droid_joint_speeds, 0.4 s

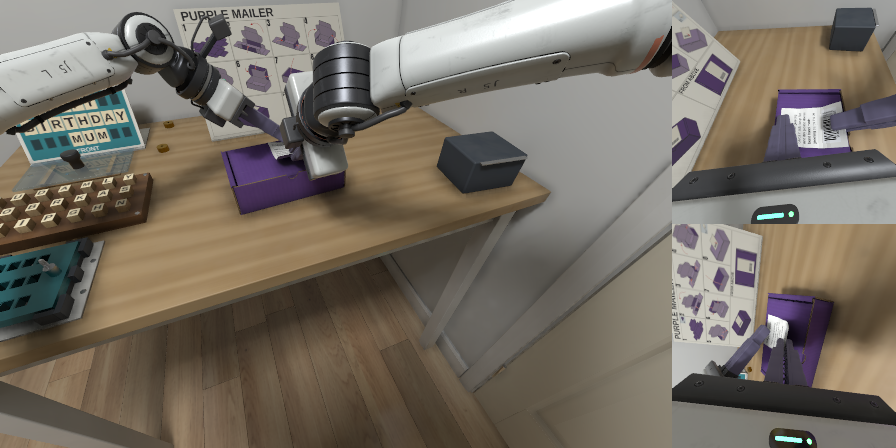R joints 121 6 -115 91 -110 43 -15, 597 107 93, 68 36 -64, -57 -30 -77, 3. L joints 98 40 -91 70 -67 54 -27, 678 150 83, 44 -56 -70, -78 -62 0, 0. Torso joints 211. Base. Head 4 44. Camera 151 6 344, 72 5 -69, 7 -100 0

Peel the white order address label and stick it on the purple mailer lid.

[0.01, 0.02, 0.00, 0.04, -0.01, 0.01, 0.03, 0.88, 0.00, 0.00, 0.00, 0.00, 0.00, 0.00, 0.00, 1.00, 0.000, 0.000, 0.000, 0.000, 0.00, 0.00]
